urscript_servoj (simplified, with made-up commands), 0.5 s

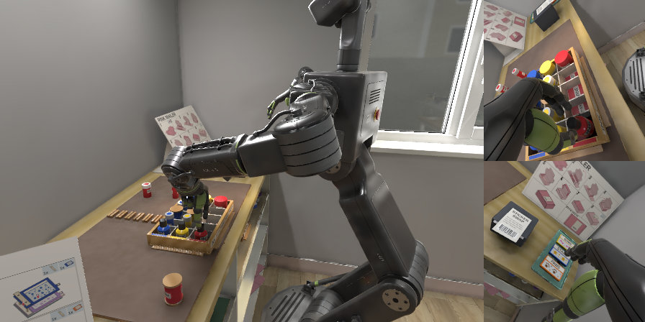R joints 53 84 -41 127 -97 68 -161, 401 -301 1050, -1 -1 -100, 92 40 -1, 96, tips 15 -12 123, 21 106 124, 4 106 125, -13 107 122, -28 104 102. L joints 94 118 -114 116 116 -56 -72, 233 434 895, -1 1 -100, -56 83 1, 30, tips 15 -25 124, 24 -69 125, 6 -69 125, -10 -40 62, -21 -39 58. Torso joints 441. Base. Camera -265 911 1301, 57 -76 -33, -80 -60 0
right: servoj([0.9287, 1.4576, -0.7114, 2.2143, -1.6975, 1.1850, -2.8026])
right: rq_move(0)
right: set_thumb([0.015, -0.012, 0.123])
right: set_index([0.021, 0.106, 0.124])
right: set_middle([0.004, 0.106, 0.125])
right: set_ring([-0.013, 0.107, 0.122])
right: set_little([-0.028, 0.104, 0.102])
left: servoj([1.6319, 2.0516, -1.9823, 2.0217, 2.0185, -0.9745, -1.2557])
left: rq_move(176)
left: set_thumb([0.015, -0.025, 0.124])
left: set_index([0.024, -0.069, 0.125])
left: set_middle([0.006, -0.069, 0.125])
left: set_ring([-0.010, -0.040, 0.062])
left: set_little([-0.021, -0.039, 0.058])
set_torso([0.441])
set_base([0.000, 0.000, 0.0000])

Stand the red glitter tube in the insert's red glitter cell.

left: servoj([1.6008, 1.8871, -1.8474, 2.0728, 1.9527, -0.9021, -0.9207])
left: rq_move(170)
left: set_thumb([0.015, -0.023, 0.124])
left: set_index([0.024, -0.071, 0.125])
left: set_middle([0.007, -0.070, 0.125])
left: set_ring([-0.010, -0.040, 0.065])
left: set_little([-0.021, -0.040, 0.059])
set_base([0.000, 0.000, -0.0001])
